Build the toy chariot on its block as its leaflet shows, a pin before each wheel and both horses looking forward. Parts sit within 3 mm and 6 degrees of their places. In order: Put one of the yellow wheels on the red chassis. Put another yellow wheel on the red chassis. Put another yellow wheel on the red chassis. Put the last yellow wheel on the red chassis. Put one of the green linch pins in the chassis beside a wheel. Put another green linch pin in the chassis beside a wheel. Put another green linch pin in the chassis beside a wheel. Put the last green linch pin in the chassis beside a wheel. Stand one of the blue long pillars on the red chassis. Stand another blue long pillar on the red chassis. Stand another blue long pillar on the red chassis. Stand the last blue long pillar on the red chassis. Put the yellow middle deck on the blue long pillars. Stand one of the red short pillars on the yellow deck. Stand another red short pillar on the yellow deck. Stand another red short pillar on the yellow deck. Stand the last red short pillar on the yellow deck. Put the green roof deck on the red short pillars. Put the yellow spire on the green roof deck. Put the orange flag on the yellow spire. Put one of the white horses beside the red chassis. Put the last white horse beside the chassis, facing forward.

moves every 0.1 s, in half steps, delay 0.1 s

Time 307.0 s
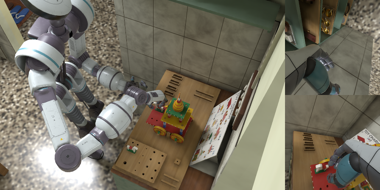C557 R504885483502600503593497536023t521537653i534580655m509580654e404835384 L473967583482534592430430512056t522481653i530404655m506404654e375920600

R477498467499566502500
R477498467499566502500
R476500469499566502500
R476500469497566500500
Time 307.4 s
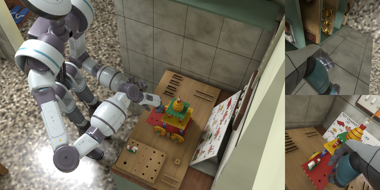C557 R500884476502600503599498489023t521536653i534580655m509580654e402838384 L473967583482534592430430512056t522481653i530404655m506404654e375920600

R477500467496566502500e529518518
R477500467498566503500e534518521
R476500469498566503500e534520524
R476502469498566503500e535526527
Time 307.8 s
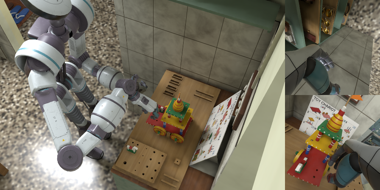C557 R495884468503600503581499441023t521536653i534580655m509580654e406843388 L473967583482534592430430512056t522481653i530404655m506404654e375920600

R478502470498564503500e538508522
R480504474498556506500e544464506
R484500478496546505500e548414494
R486500479498542503500e547392491
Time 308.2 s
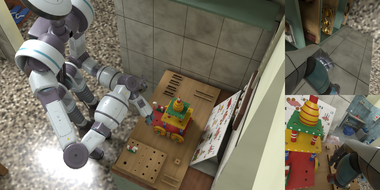C557 R491884463504600502553500415023t521536653i534580655m509580654e411843390 L473967583482534592430430512056t522481653i530404655m506404654e375920600

R484500478499546504500e546388496
R481500473501554506500e546392500
R480498467499560504500e539400505
R477500467501564506500e532418507
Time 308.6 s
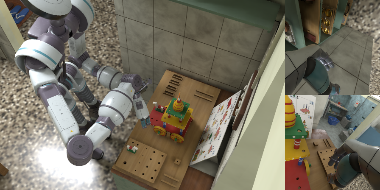C557 R487884457503600500517500401023t521536653i534580655m509580654e421816389 L473967583482534592430430512056t522481653i530404655m506404654e375920600

R477498467501564506500e524432508
R476500466501566506500e518438506
R469502456499558504500e501430498
R457508439499542504500e472434484
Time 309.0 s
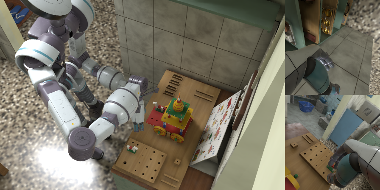C557 R483884451503600500477500403023t521536653i534580655m509580654e424806389 L473967583482534592430430512056t522481653i530404655m506404654e375920600

R448522424500526503500e443462469
R444542422e430494463
R451562432e440518469
R467572454500500503500e463528482
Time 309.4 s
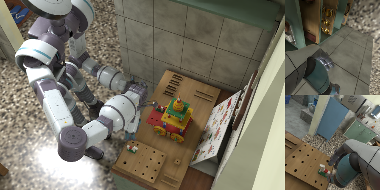C557 R472890436502600499457500410023t521536653i534580655m509580654e411800382 L473967583482534592430430512056t522481653i530404655m506404654e375920600

R484566478e488528493
R496544492
R500524500
hold
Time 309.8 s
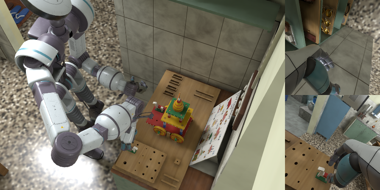C557 R469901431500600500457500410023t521536653i534580655m509580654e410804381 L473967583482534592430430512056t522481653i530404655m506404654e375920600

hold
R498500499
hold
R500510500
